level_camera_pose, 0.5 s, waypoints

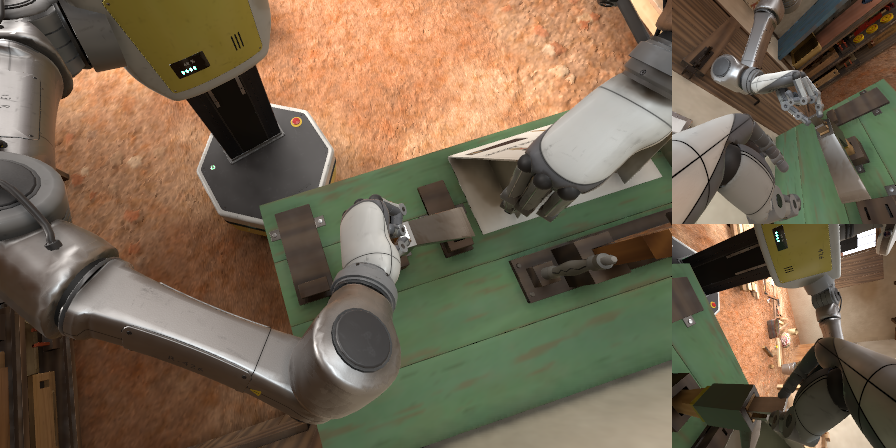R 68 455 116, 60 76 25, -34 -4 94, 6, tips 16 35 134, 17 67 135, 7 48 68, -11 46 60. L 216 378 143, 11 98 -14, 79 0 61, 17, tips 15 -28 134, 17 -75 136, 7 -47 80, -11 -43 71. Base. Camera 692, -4 96 27, 100 4 0
R517614279560576525466496594006t500500500i500500500m500500500r500500500 L554595286511598486579500561017t500500500i500500500m500500500r500500500 B500500500

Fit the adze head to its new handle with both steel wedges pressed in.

R517618279560576525466496594000t503530487i505472487m500499501r500499501
